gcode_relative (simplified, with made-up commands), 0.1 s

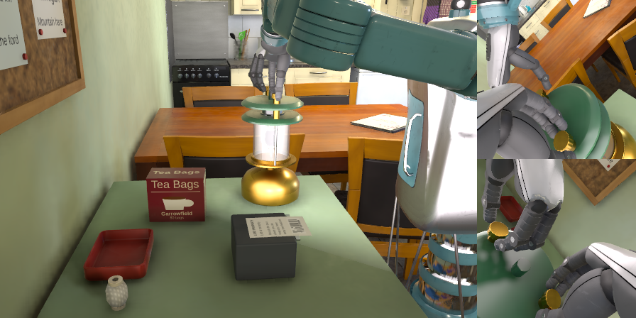R 486 -82 285, 0 -3 -100, 86 52 -1, 27, tips 16 26 125, 24 68 125, 7 68 125. L 449 29 286, 0 1 -100, -28 96 0, 27, tips 15 -26 124, 24 -68 125, 7 -68 125. Base. Camera 312 959 441, 23 -92 -32, -97 -24 0

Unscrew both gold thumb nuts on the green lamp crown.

T1 G91 G1 X0.0 Y0.0 Z0.0 A0.1 B-0.4 C-12.2 S26.9
T2 G91 G1 X0.5 Y0.3 Z-0.4 A0.1 B0.0 C-12.1 S27.1
